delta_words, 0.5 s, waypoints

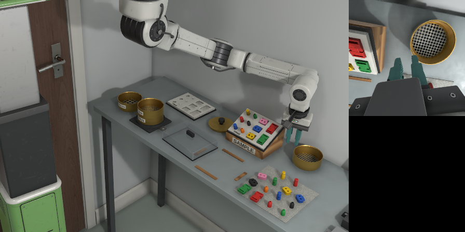R 463 980 1398, 5 99 12, 91 1 -42, 20. Base. Camera 1076, 2 54 84, 100 -4 0

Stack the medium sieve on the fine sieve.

R right 16 down 23 away 10 tipright 1 B500500500
